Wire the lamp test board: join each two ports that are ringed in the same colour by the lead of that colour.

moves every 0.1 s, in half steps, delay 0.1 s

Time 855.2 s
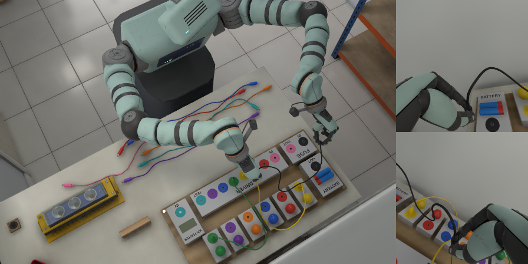C567 R545787338525596516545504411001t512529604i514547605m506538553e455770371 L597793365491592461411511545001t512471604i513452606m506462553e593765467

R558520485512496467500 L520554476478488522500
R552524486513496469500 L515560481481490518500t500489496i502511496
R543532488513496469500 L510558488484492515500t499493498i501508498
R529534493511496474500 L503550495488494510500t499494498i501507498m500500501
R514526497507498482500 L498532500493496505500
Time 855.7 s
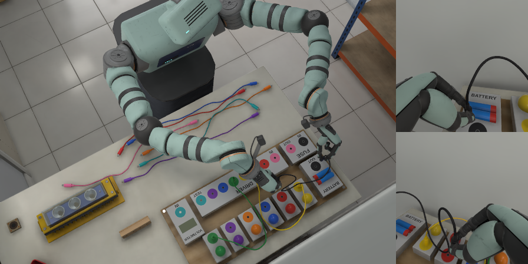C567 R560793334547583528549501413001t512529604i515547605m506538553e462781371 L601807358480581445407501535001t512471604i513451606m506462553e597775466

R502516502504500489500t502509498i501491497 L496516503496498503500t501494498m500500502
Rt502506499i500494498 L496504503
Rm500499501
Rm500499502
hold
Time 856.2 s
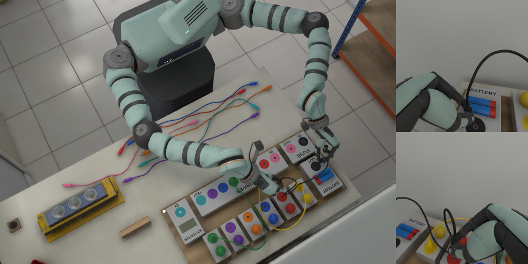C567 R562797334554578532550500414002t512528605i514548606m506538553e461786370 L602812358479579442406500533002t511471604i513451606m506462555e598778466

hold
hold
R494498503 L496494501
hold
hold
hold
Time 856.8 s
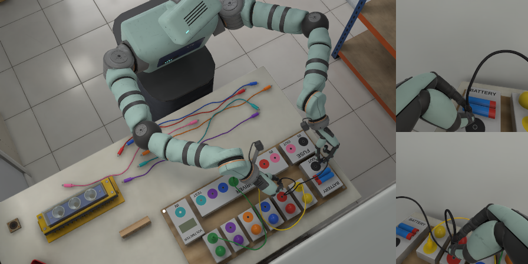C567 R562797334554578532550500414002t512528605i514548606m506537555e461786370 L601812358479579442406500534002t511471604i513451606m506462555e598778466

L491500498
L486504492502500498500
Rt500508498m500500501 L489508494
L491508498
L494508501
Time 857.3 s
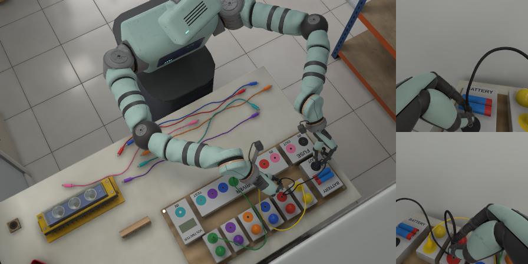C567 R562797334554578532550500414002t512528605i514548606m506537555e461786370 L600814356480579442406501533002t511471604i513451606m506462555e597778465

L496506503
L498504502
L498504502
L498504502
L498504502
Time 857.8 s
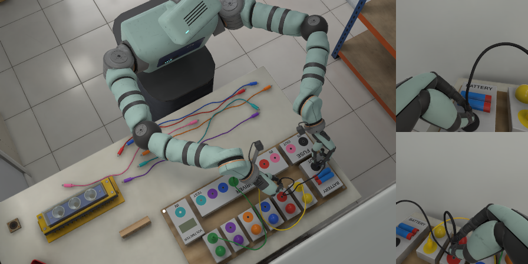C567 R562797334554578532550500414002t512528605i514548606m506537556e461786370 L600816356480579442406501534002t511471604i513451606m506462555e597779464

L498504500t501492498
Lt501491498i502509497
Lt501489497i502510496m500500499
Lt501488497i502511496
L498500500t501487495i502513495m500500498
